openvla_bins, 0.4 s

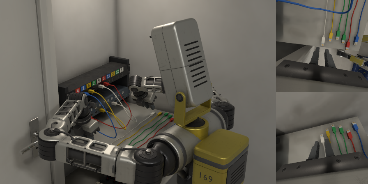R 59 71 1931, 34 52 78, 84 20 -50, 20. L -192 207 1556, 14 83 53, 80 22 -56, 18. Base. Camera 832, 0 -93 -37

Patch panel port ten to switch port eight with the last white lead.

134 153 151 130 125 127 46 133 157 142 129 112 122 43 128 128 128
